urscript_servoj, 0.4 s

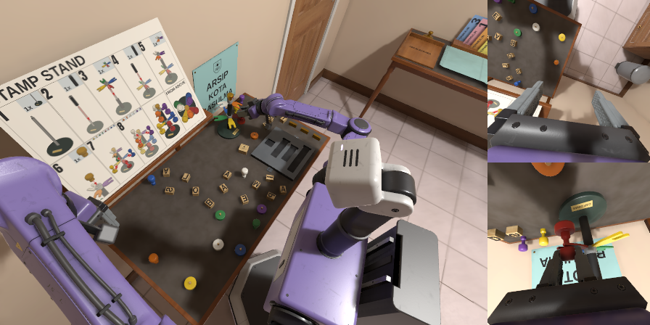R joints 105 105 77 114 -100 -55 43, 519 -538 877, 75 -15 -64, 19 98 0, 26. L joints 156 22 40 58 25 -147 78, 492 252 1197, 0 0 -100, 0 100 0, 94. Torso joints 598. Base. Camera 209 272 1673, 18 -55 -81, -91 -41 8
servoj([1.8246, 1.8249, 1.3503, 1.9861, -1.7467, -0.9514, 0.7548]) # right
rq_move(183) # right
servoj([2.7257, 0.3766, 0.6937, 1.0053, 0.4378, -2.5576, 1.3648]) # left
rq_move(0) # left
set_torso([0.598])
set_base([0.000, 0.000, 0.0000])

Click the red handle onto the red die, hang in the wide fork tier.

rq_move(140) # right
